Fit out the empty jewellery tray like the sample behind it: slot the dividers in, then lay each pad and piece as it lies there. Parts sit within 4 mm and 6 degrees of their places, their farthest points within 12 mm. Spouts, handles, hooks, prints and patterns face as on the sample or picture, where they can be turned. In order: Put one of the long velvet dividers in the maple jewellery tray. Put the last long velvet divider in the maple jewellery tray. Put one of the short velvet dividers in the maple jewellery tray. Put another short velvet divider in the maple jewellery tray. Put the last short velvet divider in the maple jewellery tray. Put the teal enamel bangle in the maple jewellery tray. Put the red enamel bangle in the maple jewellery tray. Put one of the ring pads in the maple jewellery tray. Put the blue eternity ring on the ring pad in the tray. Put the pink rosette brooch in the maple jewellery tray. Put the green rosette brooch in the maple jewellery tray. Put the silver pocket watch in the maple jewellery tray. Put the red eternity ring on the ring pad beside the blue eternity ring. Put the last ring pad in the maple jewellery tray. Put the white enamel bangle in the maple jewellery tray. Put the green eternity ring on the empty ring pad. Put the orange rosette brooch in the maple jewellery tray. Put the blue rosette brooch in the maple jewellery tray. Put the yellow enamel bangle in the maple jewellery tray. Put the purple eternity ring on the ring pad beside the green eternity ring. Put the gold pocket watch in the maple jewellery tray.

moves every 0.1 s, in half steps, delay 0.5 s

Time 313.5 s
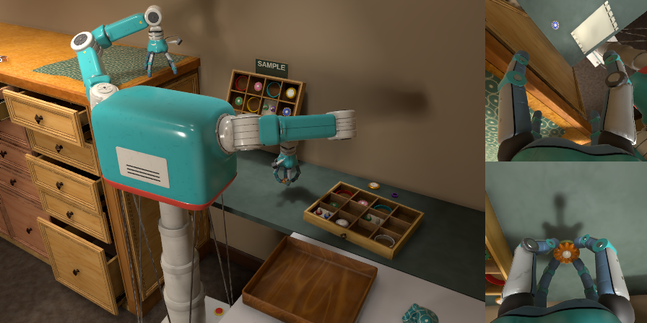C530 R545737619500600500492500600034t500477623i524500623m500524623r477500623e577651566 L415641683501600500589499454126t500573623i573500623m500427623r427500623e348614672

R570498423
R572498423
R572498423
R573498421
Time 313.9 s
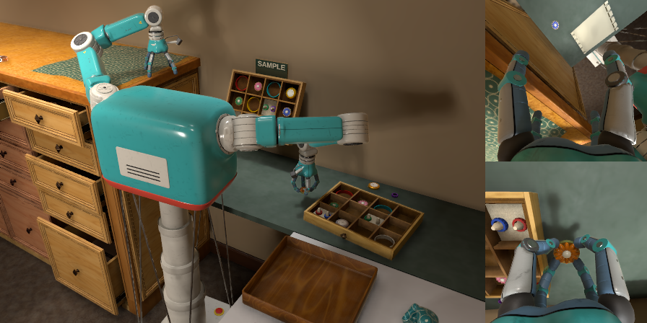C530 R562737599500600500492500600034t500477623i524500623m500524623r477500623e581644542 L415641683501600500589499454126t500573623i573500623m500427623r427500623e348614672

R571498421
R570498423
R570498423
R567502428
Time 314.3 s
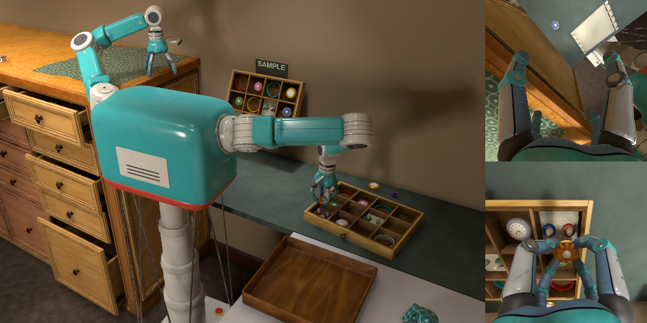C530 R578737582500600500492500600034t500477623i524500623m500524623r477500623e579638527 L415641683501600500589499454126t500573623i573500623m500427623r427500623e348614672

R560504436
R545510453
R527514470
R513510485
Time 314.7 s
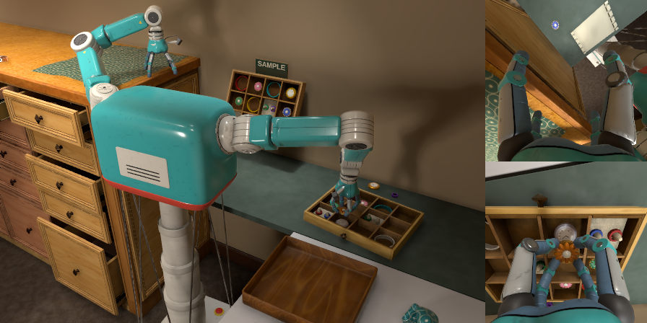C530 R594737565500600499492501600034t500477623i524500623m500524623r477500623e576633518 L415641683501600500589499454126t500573623i573500623m500427623r427500623e348614672

hold
hold
hold
R498498499
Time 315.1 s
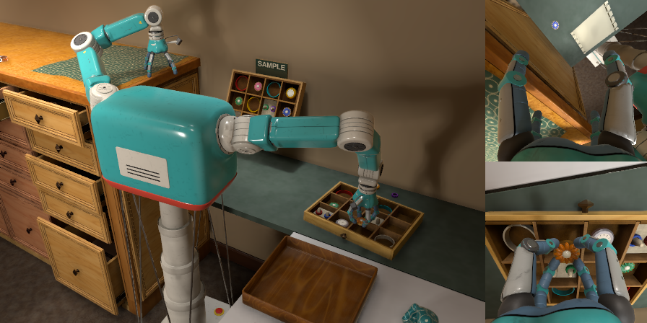C530 R604740554500600499492501600034t500477623i524500623m500524623r477500623e575633516 L415641683501600500589499454126t500573623i573500623m500427623r427500623e348614672

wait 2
R498502499
R500506500
R500508500
R500508500
R501508498
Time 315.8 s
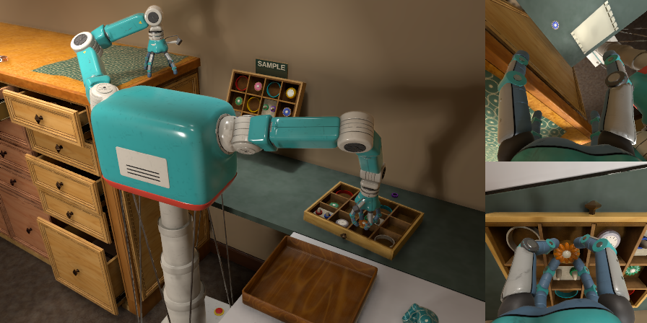C530 R604740554500600499492501600034t500477623i524500623m500524623r477500623e575633516 L415641683501600500589499454126t500573623i573500623m500427623r427500623e348614672

R501510498
R498510499e504504509
R498508499e504504509
R500506500e504504509
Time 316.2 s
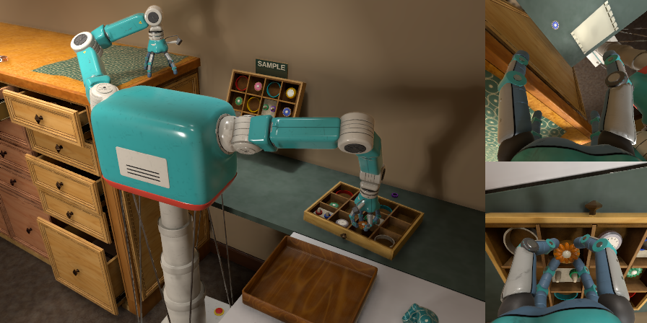C530 R604742554500600499492501600034t500477623i524500623m500524623r477500623e576634516 L415641683501600500589499454126t500573623i573500623m500427623r427500623e348614672

R501508498e503508505
R500508500e503508505
R499510498
R500510500
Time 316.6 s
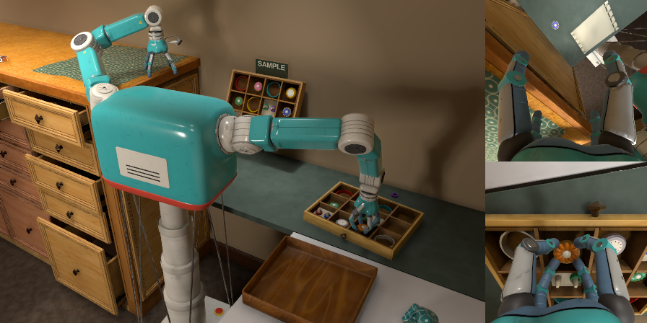C530 R604745554500600499492501600034t500477623i524500623m500524623r477500623e577636518 L415641683501600500589499454126t500573623i573500623m500427623r427500623e348614672

R498510499
R498508499
R501508498
R501508498
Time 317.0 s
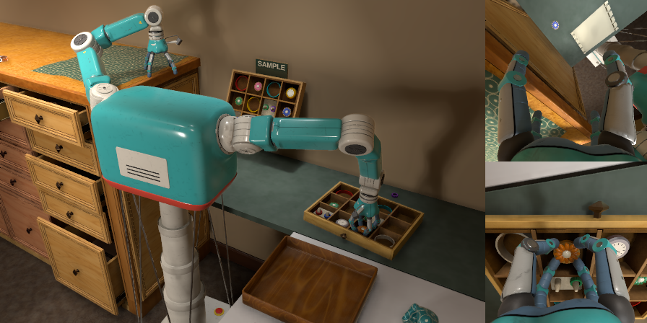C530 R604747554500600499492501600034t500477623i524500623m500524623r477500623e577637519 L415640683501600500589499454126t500573623i573500623m500427623r427500623e348614672

R498510499
R498508499
hold
R499498498
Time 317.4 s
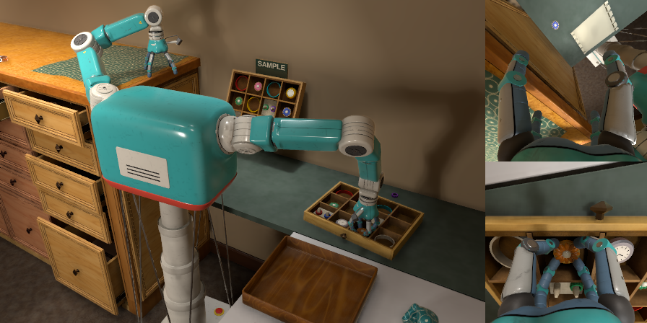C530 R604750554500600499492501600034t500477623i524500623m500524623r477500623e578639520 L415641683501600500589499454126t500573623i573500623m500427623r427500623e348614672

hold
hold
hold
hold
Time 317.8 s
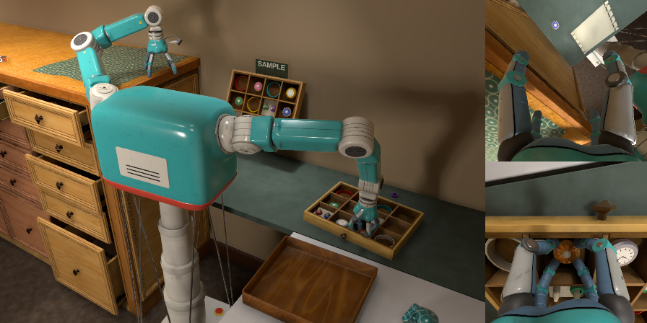C530 R605751554500600499492501600033t500477623i524500623m500524623r477500622e578640521 L415641683501600500589499454126t500573623i573500623m500427623r427500623e348614672

hold
Rt500505498i492499497m501493497r507499497
Rt500501500i499500500m500499500r501500500
Rt500498500i502500500m500501500r499500500
Rt500498500i503500500m500502500r498500500
R499498498500500500500
Ri502500500
Rm500501500r499500500
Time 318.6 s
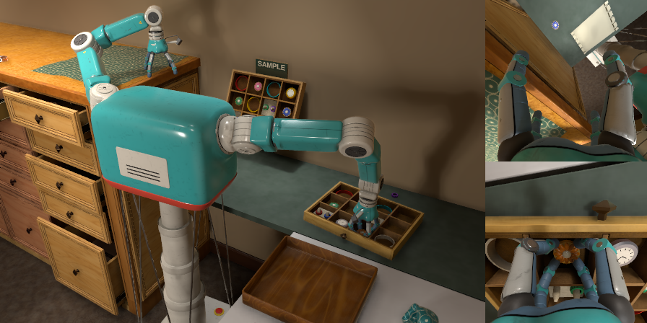C530 R605751554500600499492501600034t500477623i524500623m500524623r477500622e578640521 L415641683501600500589499454126t500573623i573500623m500427623r427500623e348614672

Rm500501500
Ri503500500r499500500
Rm500501500
Ri504500500
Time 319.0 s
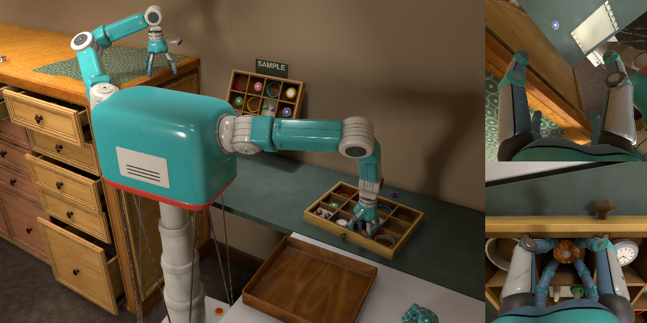C530 R605751554500600499492501600038t500474623i525500623m500526623r475500623e578640521 L415641683501600500589499454126t500573623i573500623m500427623r427500623e348614672

R497488497
R497470497m500501500r498500500
R496446499i504500500r499500500
R492424506m500499500r501500500
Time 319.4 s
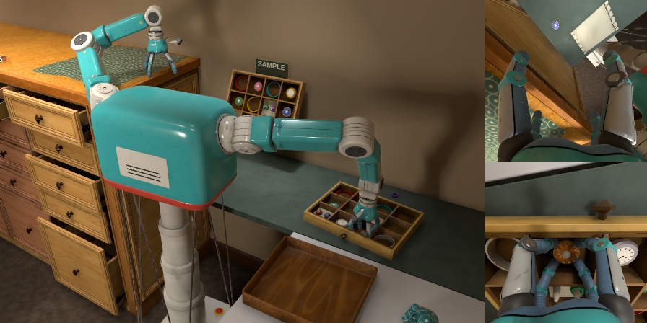C530 R605751554500600499492501600038t500474623i525500623m500526623r475500623e578640521 L415641683501600500589499454126t500573623i573500623m500427623r427500623e348614672

R478422525t500499500i499500500m500500501r499500500
R455438547
R440460564t500498500
R431480572
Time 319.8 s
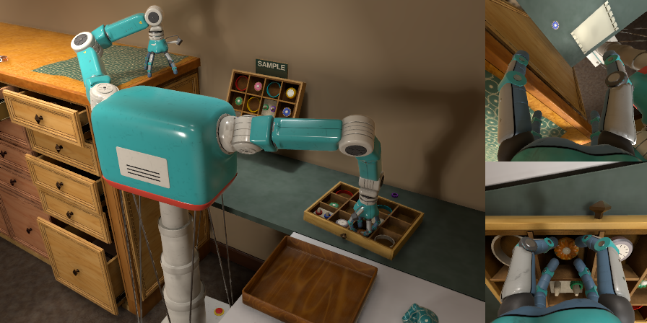C530 R604745554500600499492501600039t500474623i528500623m500527623r474500623e577636518 L415641683501600500589499454126t500573623i573500623m500427623r427500623e348614672

R426492574
R426496574
R426496574
R426496574
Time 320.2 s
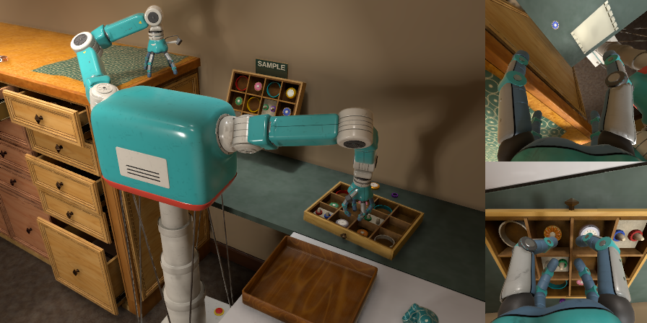C530 R595732563500600499492501600040t500473623i528500623m500527624r473500623e574629515 L415641683501600500589499454126t500573623i573500623m500427623r427500623e348614672

R426498574e516526565
R426498574e514524573
R426498574
R427498572
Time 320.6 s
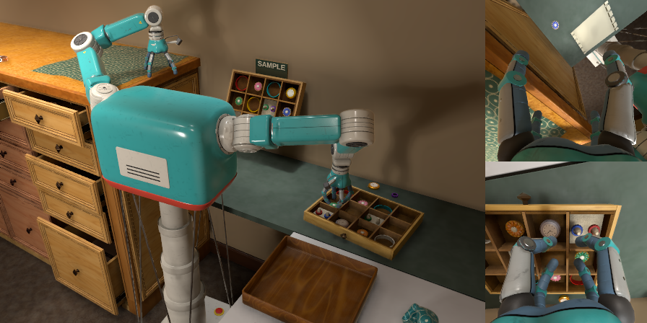C530 R580731580500600499492501600041t500472623i527500623m500527624r473500623e578634523 L415641683501600500589499454126t500573623i573500623m500427623r427500623e348614672

R427496572
R426496574
R429498573
R429498573e482526591
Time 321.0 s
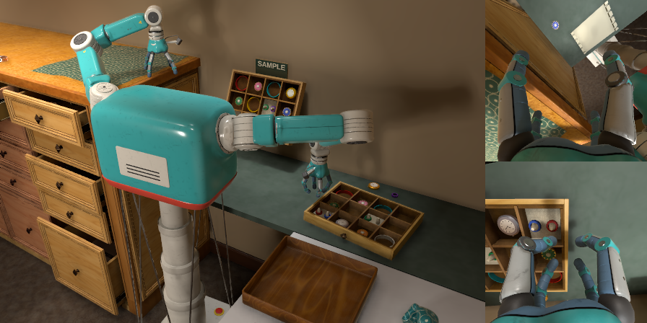C530 R564732597500600500492500600041t500472623i527500623m500527624r473500623e581640538 L415641683501600500589499454126t500573623i573500623m500427623r427500623e348614672

R427498572e475522593
R426496574
R429496571
R436496563
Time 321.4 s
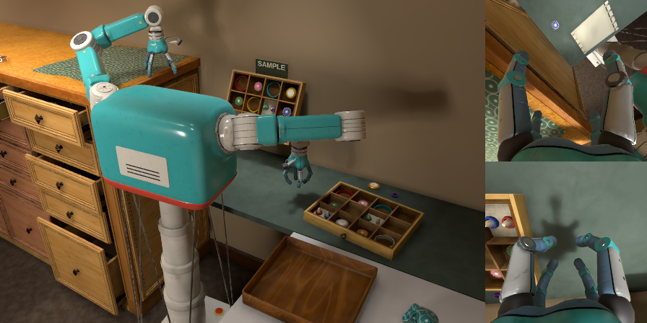C530 R548731613500600500492500600041t500472623i527500623m500527624r473500623e580647557 L415641683501600500589499454126t500573623i573500623m500427623r427500623e348614672

R448498549
R462498537
R477498521
R491496508
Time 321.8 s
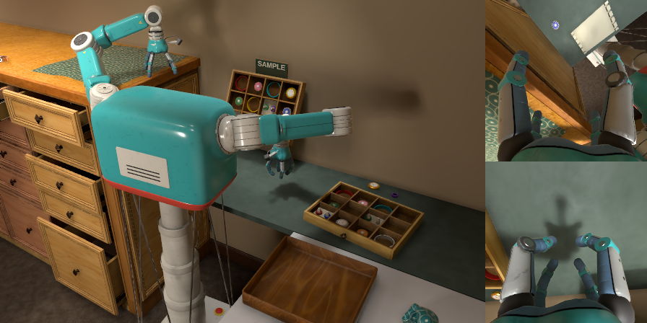C530 R532731630499600500493500600041t500472623i527500623m500527624r473500623e573652577 L415641683501600500589499454126t500573623i573500623m500427623r427500623e348614672

hold
R501498498501498498500
hold
hold
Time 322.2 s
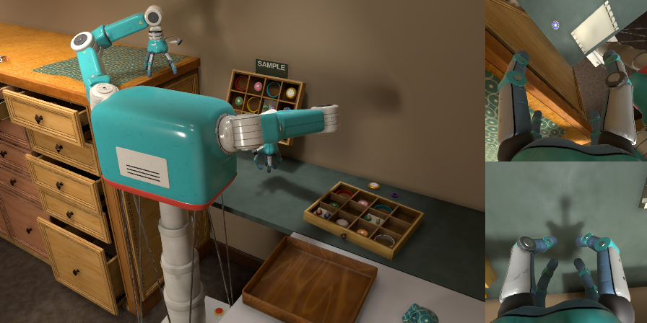C530 R523732639499600499493500600041t500472623i527500623m500527624r473500623e567655586 L415641683501600500589499454126t500573623i573500623m500427623r427500623e348614672

B500500502
B499500508
B499500518
B499500528
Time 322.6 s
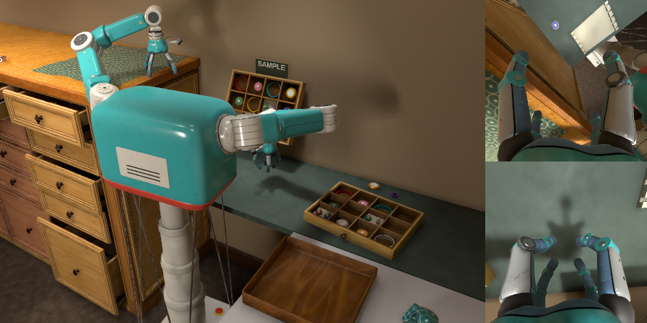C530 R523732639500600500492500600041t500472623i527500623m500527624r473500623e567655587 L415641683501600500589499454126t500573623i573500623m500427623r427500623e348614672

R496496499 B498501536
L497498497 B497502543
B497504550
B497505558
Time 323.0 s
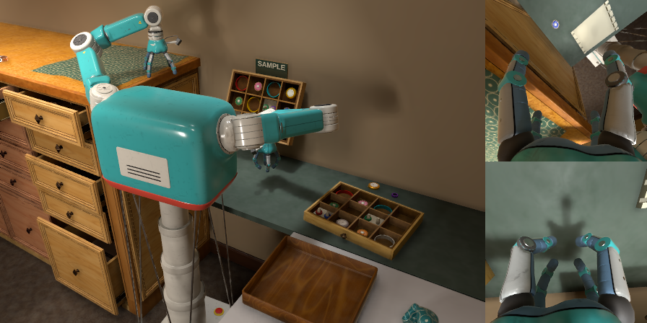C530 R522732641500600500490500599041t500472623i527500623m500527624r473500623e567655589 L413641682501600500590499456126t500573623i573500623m500427623r427500623e346614669

L499498502 B496507565
L498498499 B496509571
R498498499 B496511576
B496513580
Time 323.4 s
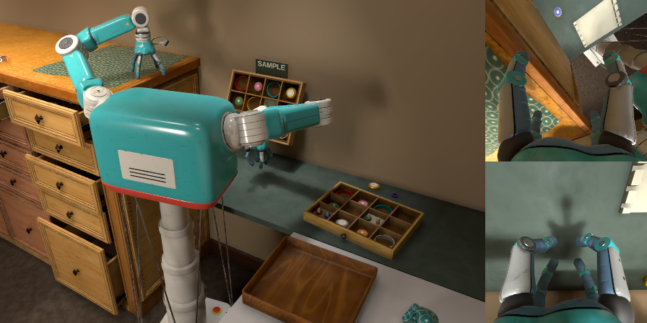C530 R514731647500600500479500598041t500472623i527500623m500527624r473500623e565655599 L401641677501600500594499466126t500573623i573500623m500427623r427500623e338614660

B496515585
B497517589
L498498499 B498520590
B498522587
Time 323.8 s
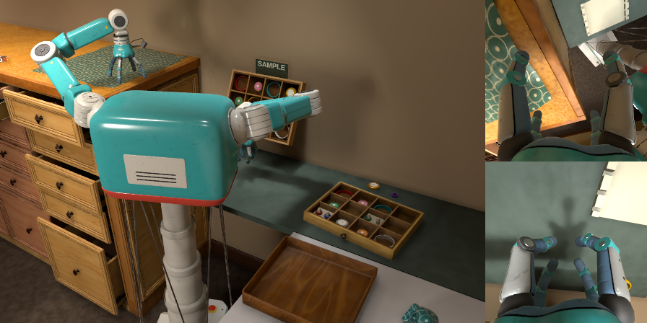C530 R496731660500600500459500591041t500472623i527500623m500527624r473500623e555655625 L379641665501600500599499487126t500573623i573500623m500427623r427500623e320614632

B498525582
B498527577
B498530571
L499498502 B498532565
